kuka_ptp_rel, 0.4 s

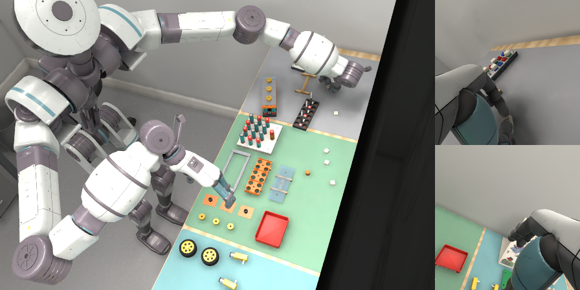R joints 101 48 -66 126 -120 97 -110, 629 -121 408, 0 0 -100, 100 0 0, 119, tips 21 -14 152, 30 130 154, 6 130 155. L joints 89 49 -99 42 77 -102 149, 644 720 14, -9 5 -99, 90 -43 -10, 1, tips 24 -42 134, 27 -73 136, 9 -54 81. Torso joints 514. Base. Camera 1128 -562 1558, -40 42 -82, 83 54 -14

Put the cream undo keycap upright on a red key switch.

R: PTP_REL {A1 0.00, A2 -0.06, A3 -0.02, A4 -0.14, A5 -0.02, A6 -0.03, A7 -0.07}
L: PTP_REL {A1 6.00, A2 10.33, A3 -5.04, A4 20.96, A5 -7.68, A6 3.09, A7 -5.79}
L: GRIP(0.0)
L: SET_middle({middle_x -0.1, middle_y -2.0, middle_z -2.6})
